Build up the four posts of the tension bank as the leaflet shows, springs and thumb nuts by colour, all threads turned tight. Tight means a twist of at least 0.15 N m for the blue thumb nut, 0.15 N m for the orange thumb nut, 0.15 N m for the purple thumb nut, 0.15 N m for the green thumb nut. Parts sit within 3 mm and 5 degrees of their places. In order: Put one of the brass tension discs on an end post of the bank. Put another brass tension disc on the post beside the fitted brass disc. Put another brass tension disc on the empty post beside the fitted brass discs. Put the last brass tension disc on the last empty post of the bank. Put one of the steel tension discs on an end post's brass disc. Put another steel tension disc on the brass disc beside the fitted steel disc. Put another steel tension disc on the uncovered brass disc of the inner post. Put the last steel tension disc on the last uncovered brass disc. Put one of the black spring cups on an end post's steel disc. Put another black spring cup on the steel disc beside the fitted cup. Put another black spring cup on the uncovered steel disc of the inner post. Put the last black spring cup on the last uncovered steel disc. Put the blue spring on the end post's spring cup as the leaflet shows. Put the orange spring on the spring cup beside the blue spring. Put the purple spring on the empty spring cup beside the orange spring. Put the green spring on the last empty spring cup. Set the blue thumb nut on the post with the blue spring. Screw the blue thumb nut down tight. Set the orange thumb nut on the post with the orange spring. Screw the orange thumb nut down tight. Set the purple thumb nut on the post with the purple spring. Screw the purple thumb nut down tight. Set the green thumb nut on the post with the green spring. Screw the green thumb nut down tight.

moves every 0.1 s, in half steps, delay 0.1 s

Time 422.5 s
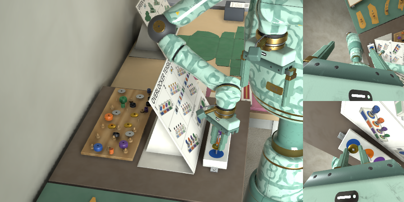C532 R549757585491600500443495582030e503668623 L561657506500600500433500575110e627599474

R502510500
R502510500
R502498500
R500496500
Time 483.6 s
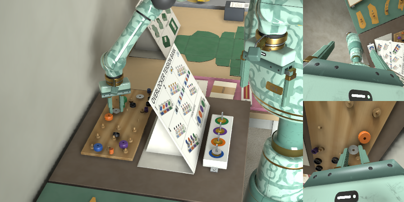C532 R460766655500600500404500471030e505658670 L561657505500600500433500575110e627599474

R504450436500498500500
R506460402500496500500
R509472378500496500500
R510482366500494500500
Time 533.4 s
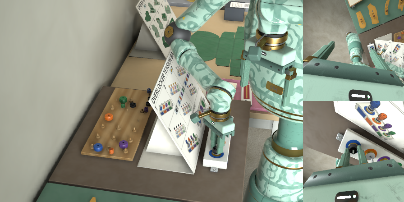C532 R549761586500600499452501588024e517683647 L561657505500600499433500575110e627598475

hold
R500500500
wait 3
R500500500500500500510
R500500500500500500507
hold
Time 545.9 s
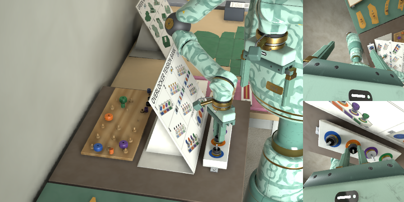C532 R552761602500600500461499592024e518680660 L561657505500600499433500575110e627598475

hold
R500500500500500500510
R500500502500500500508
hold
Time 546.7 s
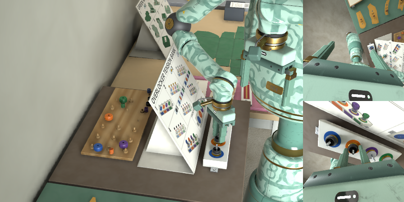C532 R552761602500600500461500592032e518680660 L561657505500600500433500575110e627598475

R490442473500506500500
R477436447500510500500e476492464
R461438417500516500500e472494440
R448444399500518500500e471494424
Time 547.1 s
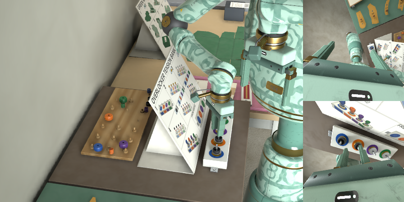C532 R549748595500600500466500594032e515678657 L561657506500600499433500575110e627598475

R438450392500522500500
R432454394500524500500
R426460395500526500500
R418468399500526500500
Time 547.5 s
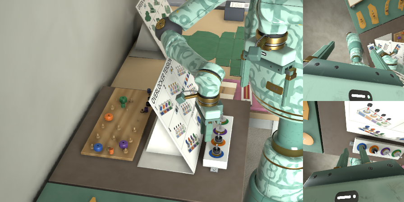C532 R533737570500600500485500599032e508676637 L561657505500600499433500575110e627598475

R410476404500528502500
R403482410498530502500
R393492421498532502500
R384500439498532502500
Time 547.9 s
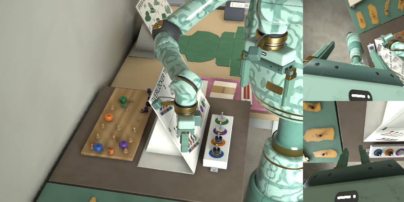C532 R513734551500600500506500600032e507672622 L561657505500600499433500575110e627598475

R376508466500534502500
R372514496500534502500
R380518537498534502500
R393518574498536502500
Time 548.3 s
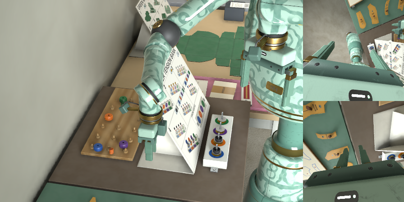C532 R488736548501600500530499595032e506668617 L561657505500600500433500575110e627598475

R412520603500536502500
R429518616500536502500
R446518623500536502500
R456516628500536502500
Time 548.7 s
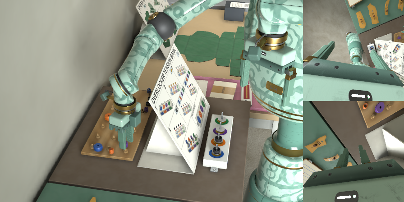C532 R473739568500600500551500586032e503668629 L561657505500600500433500575110e627598475

R466518630500536500500
R474520631500534500500
R482522633500534500500
R488522634500534500500
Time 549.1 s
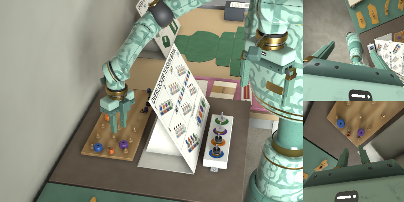C532 R466744598500600500574500568032e503664656 L561657505500600500433500575110e627598475

R496524634500532500500
R504524632500532500500
R514522633500530498500
R524520630500530498500
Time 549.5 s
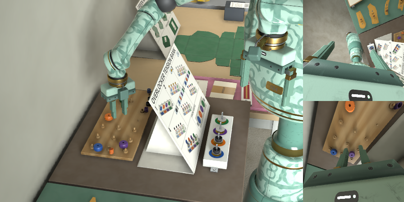C532 R466748623500600500586501551032e507660670 L561657505500600500433500575110e627598475

R538520629500528500500
R550518625500526500500
R561518618500524500500
R571520611500522498500
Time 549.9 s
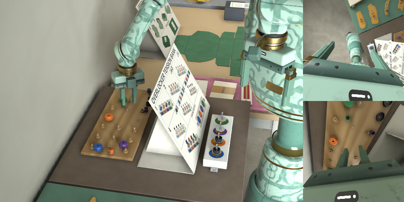C532 R476753652499600500595501531032e512646687 L561657506500600500433500575110e627598475

R576526597500520498500
R573530581500516500500
R553536551500512500500
R528534526
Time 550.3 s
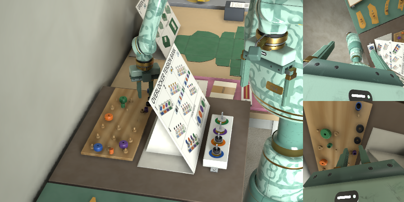C532 R489758668500600500598500520032e514640691 L561657505500600500433500575110e627598475

R511522509
R504508502502502500500
R500500500
R500498500500500500500
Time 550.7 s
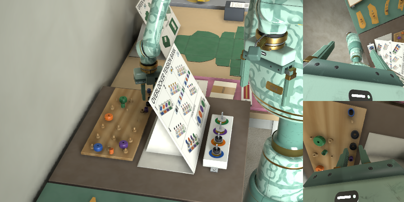C532 R491762670500600500598500518032e515642691 L561657505500600500433500575110e627598475

hold
R500500500
R500502500
R498516498
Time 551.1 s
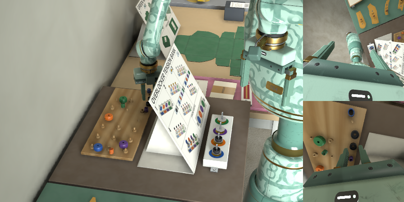C532 R491762670500600500598500518032e515643691 L561657506500600499433500575110e627598475

R498530498
R500532498
R500522498
hold
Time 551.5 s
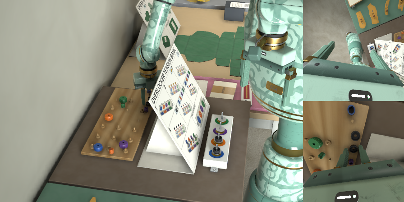C532 R491768670500600500598500518032e516648690 L561657506500600499433500575110e627598475

R500502500
hold
hold
R500500500500500500483
hold
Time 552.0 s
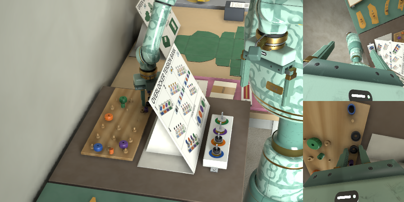C532 R491768670500600500598500518032e517649690 L561657505500600499433500575110e627598475

hold
hold
R500496500
R500476500
R498454498500496500500
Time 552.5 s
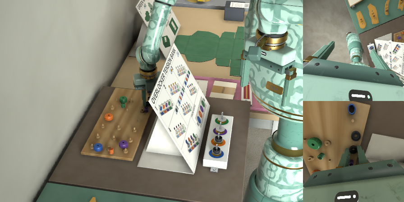C532 R491767670500600500598500518024e516647690 L561657506500600499433500575110e627598475

R487426483500488500500
R472410466500478500500
R458408439500470498500
R449416419500464498500
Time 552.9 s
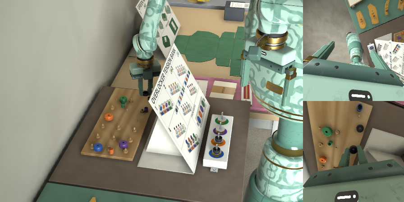C532 R487752665499600500596501529024e514637692 L561657506500600499433500575110e627598475

R448424403500458500500
R452430395500454500500
R459434389500452500500
R465436386498450500500
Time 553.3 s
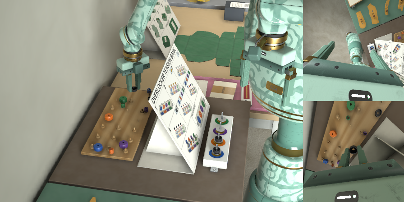C532 R477737645500600500582500557024e512636690 L561657506500600499433500575110e627598475

R471436384498446500500
R477438382500444500500
R481440383502442500500e468550432
R485440381500440500500
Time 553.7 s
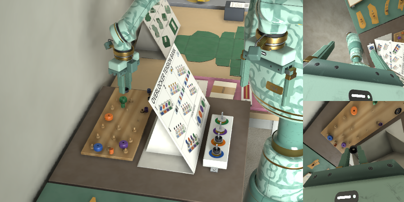C532 R471723620500600500554500584024e508646681 L561657506500600499433500575110e627598475

R491442379500438500500
R497444380500436500500
R505446378500434500500
R513450379500434500500
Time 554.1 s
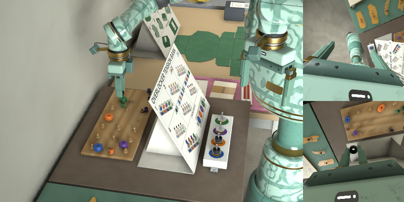C532 R470711595500600500511500599024e501654663 L561657505500600499433501575110e627598475

R523454379500434502500
R537458382500434502500
R559464389500434500500
R580474405500434500500
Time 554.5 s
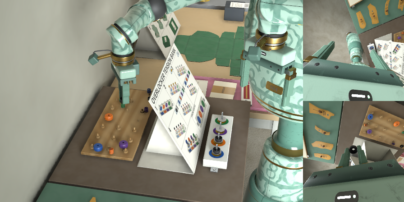C532 R478701567500600500458500591024e496656636 L561657505500600499433500575110e627598475

R604492436500434500500e509518448
R618508469500434498500e515530477
R622528505500436498500
R618542533500436498500
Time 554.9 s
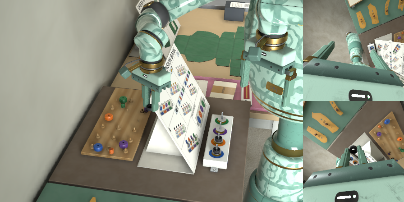C532 R497701558499600500424499565024e498659629 L561657505500600500433500575110e627598475

R609554557500438498500
R600560570500438498500e532552560
R591564580500440498500e540554571
R585568585500442498500e543548577
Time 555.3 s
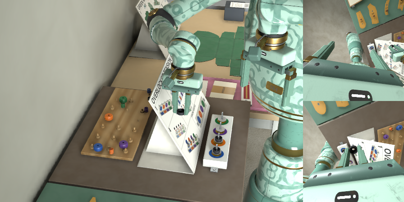C532 R522715572499600499402499520024e505671642 L561657505500600500433500575110e627598475

R579570587502446498500e545540581
R573570589502448498500e549530583
R571570590500450500500
R569570592500452500500
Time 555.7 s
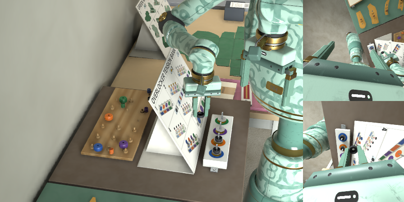C532 R535728588500600500401500486024e512677654 L561657505500600500433500575110e627598475

R567570592500454500500
R563568592500458500500
R557568588500464500500
R549562579500470500500
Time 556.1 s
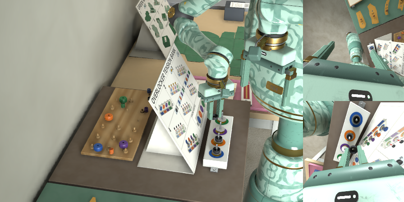C532 R549742607500600500410500456024e521676671 L561657505500600500433500575110e627598475

R535552556500478500500
R522536535500486500500
R509520517
R502506504
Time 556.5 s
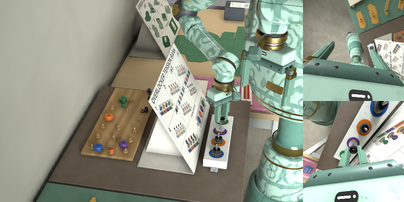C532 R555753618500600500418500443024e525674679 L561657505500600500433500575110e627598475

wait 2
R500500500
hold
R500504502
R500508502
R500510500
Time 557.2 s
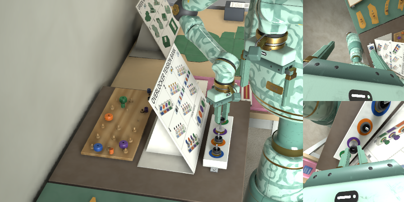C532 R555753618500600500417500444024e525674679 L561657505500600499433500575110e627598475

R500510500
R500512500
R500512500
R502510500
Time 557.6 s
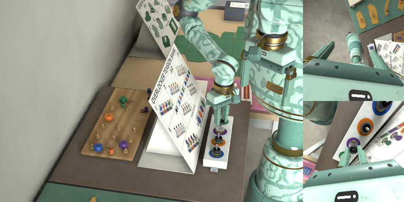C532 R555756618500600500417500444024e526675679 L561657505500600499433500575110e627598475

R500510502
R500512502
R500512500
R502510500
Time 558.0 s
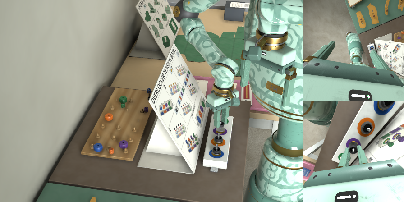C532 R555758618500600500417500444024e526676678 L561657505500600499433500575110e627598475

R502510500
R502510500
R500510500
R500508500
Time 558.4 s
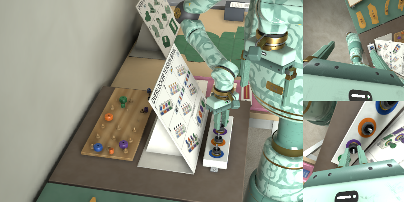C532 R555760618500600500417500444024e527677678 L561657505500600499433500575110e627598475

hold
hold
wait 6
R500500500500500500510
R500500500500500500508
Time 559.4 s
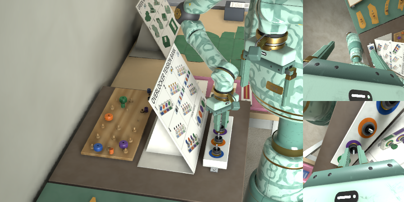C532 R555761618500600500417500444024e527677678 L561657505500600499433500575110e627598475

hold
hold
R500486500
R500466500
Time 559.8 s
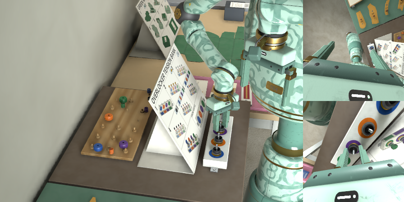C532 R555762618500600500417500444032e527677678 L561657505500600499433500575110e627598475

R489448483500498500500
R476436458
R460428433500496500500
R449424417500494500500
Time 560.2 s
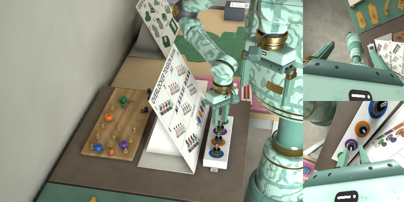C532 R553752614500600500418500443032e524675677 L561657506500600499433500575110e627598475

R444420406500494500500
R440418406502494500500
R439418410502492500500
R437420412500492500500
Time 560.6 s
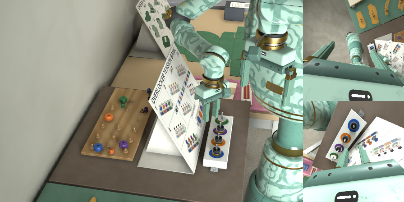C532 R542735596500600500420500440032e517677664 L561657505500600499433500575110e627598475

R435418414500492500500
R433418416500490500500
R431418420500490500500
R427420423500490500500
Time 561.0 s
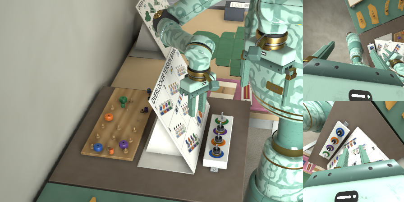C532 R526716576500600500425500434032e504669642 L561657505500600499433500575110e627598475

R418422429500490500500
R410426434500490500500e475456442
R399434444500490502500
R390444459500490502500
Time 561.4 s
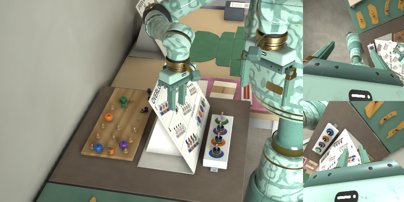C532 R511702563501600500430501429032e499661632 L561657505500600499433500575110e627598475

R383458487500490500500
R377474519500490500500e495490510
R386496555498488502500
R406518588500488502500
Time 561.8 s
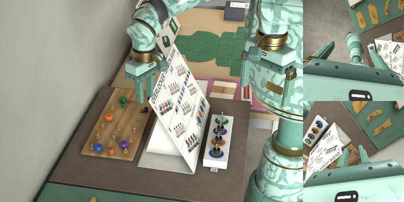C532 R487692559501600500435501424032e496655628 L561657505500600500433500575110e627598475

R433534612500490502500
R461544622500490502500
R482552625500488502500e527524612
R496556624502488500500e537520610
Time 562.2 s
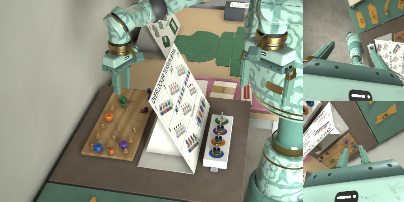C532 R471699583500600499443500418032e499659651 L561657505500600500433500575110e627598475

R507560623502490500500
R513564619500490500500
R519568617500490500500
R523568616500490498500
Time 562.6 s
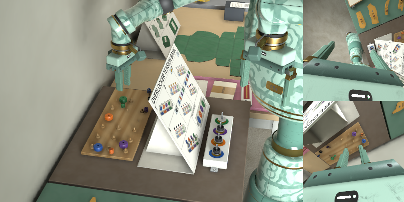C532 R473712608500600499449499414032e509659674 L561657505500600500433500575110e627598475

R527570616502490498500e545460587
R529570614502490500500e541452577
R531572612500490500500e534444564
R535572612500490498500e525436552
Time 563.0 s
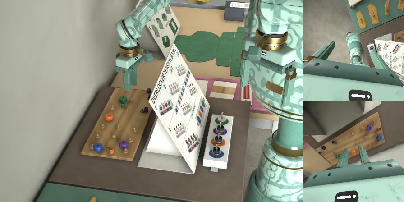C532 R478727631499600500456500410032e517649691 L561657505500600500433500575110e627598475

R535570614500492498500e524448540
R535570612500492500500e532474534
R539572613500492500500e548504535
R541570613502494500500e560524534
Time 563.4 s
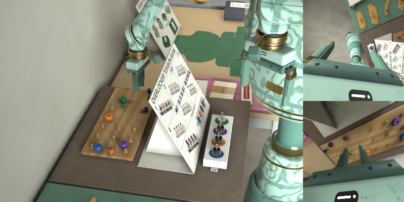C532 R483740651500600499461499408032e522642697 L561657505500600500433500575110e627598475

R537570608502494500500
R534570598
R528564574500496498500
R517552543
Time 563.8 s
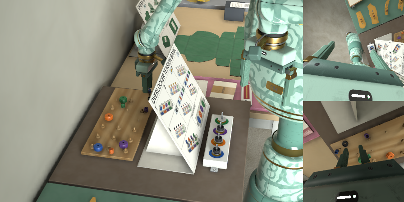C532 R491756676500600500465500406032e535650702 L561657506500600500433500575110e627598475

R507534518500498500500
R504516506
hold
hold
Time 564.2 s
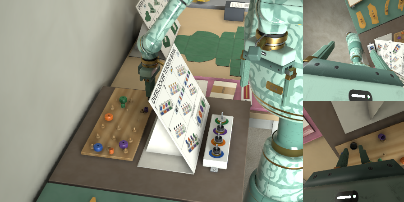C532 R493763680500600499466500406032e537654701 L561657505500600500433500575110e627598475

hold
hold
hold
Re476482497
Re452462491
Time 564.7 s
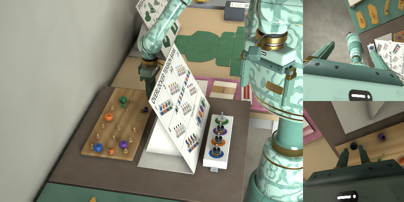C532 R493763680500600500466500406032e537654701 L561657505500600499433500575110e627598475

Re443456484
Re447462481
Re453470479
Re463476482
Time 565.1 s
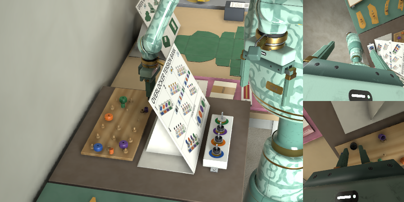C532 R493763680500600500467500406032e526646699 L561657505500600499433500575110e627598475

Re469482482
Re475486484
Re483488489
Re485492489
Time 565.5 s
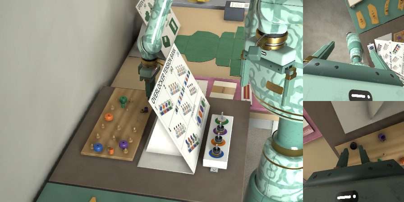C532 R492763680500600500466500406032e520642695 L561657505500600499433500575110e627598475

hold
Re489492491
hold
Re489492491
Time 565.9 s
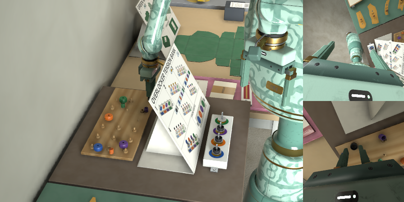C532 R492762680500600499466499406032e516640693 L561657506500600499433500575110e627598475

hold
hold
hold
hold
